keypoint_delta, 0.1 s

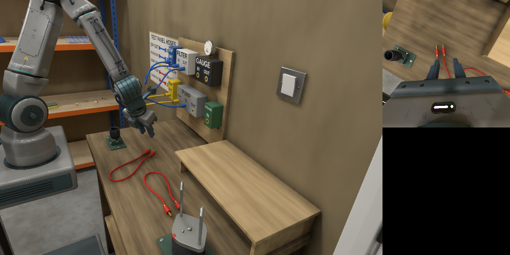R -148 442 868, 17 89 42, 86 7 -50, 33. Camera 582, 2 43 90, 100 -5 0

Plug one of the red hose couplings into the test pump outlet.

R484538524496499502498499505
